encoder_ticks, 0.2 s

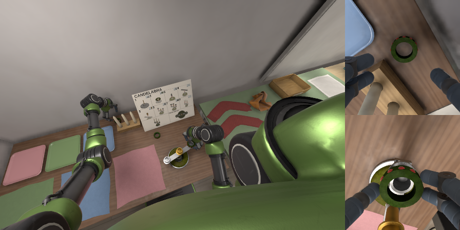R joints 11 -32 145 25 -82 143, 296 -217 173, -3 0 -100, -87 -49 2, 45, tips 0 -34 146, 12 28 146, -12 28 146. L joints 4 33 60 27 -66 132, 708 217 102, -3 2 -100, 77 -64 -4, 65, tips 0 42 146, 12 -41 147, -12 -41 147. Torso joints 657. Base. Head -20 58. Camera 98 -23 889, 50 -18 -85, -34 -94 0
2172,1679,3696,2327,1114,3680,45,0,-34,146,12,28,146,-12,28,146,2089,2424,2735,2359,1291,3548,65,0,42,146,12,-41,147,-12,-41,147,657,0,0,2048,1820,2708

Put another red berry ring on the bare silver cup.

2174,1674,3683,2329,1131,3670,30,0,-23,144,12,19,144,-12,20,144,2091,2432,2668,2380,1334,3498,66,0,42,146,12,-41,147,-12,-42,147,657,0,0,2048,1818,2709
